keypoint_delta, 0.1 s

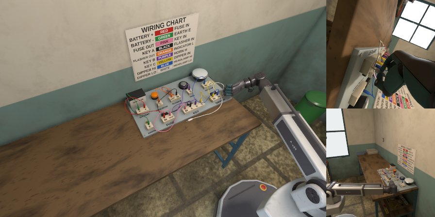R 379 773 815, -78 36 52, -54 5 -84, 0, tips 18 37 104, 19 56 103, 7 32 71, -8 29 65, -18 30 58. Base. Camera 841, -2 76 65, 100 3 0

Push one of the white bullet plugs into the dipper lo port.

R500501501t501506496i501495497m500500499r500500499l501500501
